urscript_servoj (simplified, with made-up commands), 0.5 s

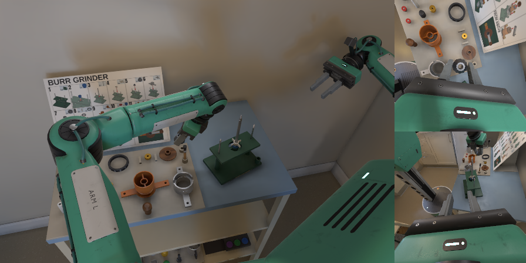R joints 93 47 -84 52 -31 107 -92, 665 -346 303, -31 82 -47, 93 36 1, 36. L joints 99 20 -100 88 79 -103 -46, 652 121 174, 18 42 -89, 92 -39 1, 37. Torso joints 583. Base. Camera 26 197 841, 69 -15 -71, -18 -98 3
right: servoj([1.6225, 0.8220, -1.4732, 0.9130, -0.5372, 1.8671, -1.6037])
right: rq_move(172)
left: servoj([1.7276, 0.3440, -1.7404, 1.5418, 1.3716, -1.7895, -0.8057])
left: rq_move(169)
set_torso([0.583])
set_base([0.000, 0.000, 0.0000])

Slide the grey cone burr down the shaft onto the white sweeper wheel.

right: servoj([1.6229, 0.8217, -1.4732, 0.9143, -0.5372, 1.8658, -1.6026])
left: servoj([1.8451, 0.1026, -1.7187, 1.3929, 1.4777, -1.8011, -0.9021])
left: rq_move(252)
set_base([0.000, 0.000, 0.0001])
